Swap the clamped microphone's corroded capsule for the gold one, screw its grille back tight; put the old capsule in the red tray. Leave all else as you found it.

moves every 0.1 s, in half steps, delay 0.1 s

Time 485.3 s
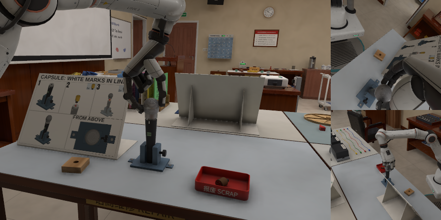C513 R488539439531595495406532514045t521533676i534600678m509599677r486560579l469559572e436477362

R502502501499566494500t502525494
R504502501501580496500t503526493i499488497m499488496
R507500500501588498500
R507500500502590497500m500489497
R508500499502590497500
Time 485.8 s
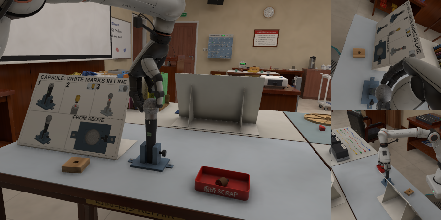C513 R488539439524594475431534564044t520533677i534599678m508599677r486561579l469559572e434474358

R508500496502586497500
R509500494501586496500
R508502493501586496500
R507502490501588496500
R507500490501588496500
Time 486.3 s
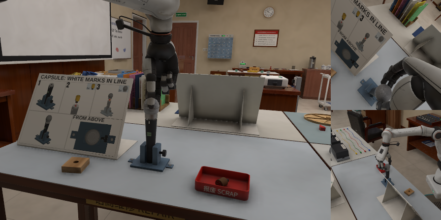C513 R488539439495594466509534594044t521534676i534600678m508599677r486561579l469559572e428470351

R506502489498586496500
R504502488497584498500
R504502488497586498500
R502500487497586498500
R500500487497586498500
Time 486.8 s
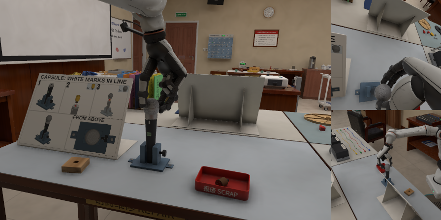C513 R489539438472594481575534557044t522534676i535600678m509599678r486561579l469559572e423467346

R500502487496588499500t502524494i497486497m500488496
R500500487497592500500
R497500488497592500500
R496500489497590500500
R494500491496590502500t499525494
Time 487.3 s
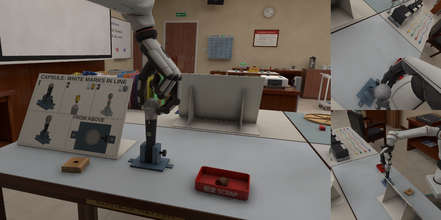C513 R488539438467594509592534480044t523534677i534600678m509599677r486561579l469559572e421467346

R494500491496588502500
R493500492498590503500
R490500493499590502500
R489500494499592502500
R491500496500590503500
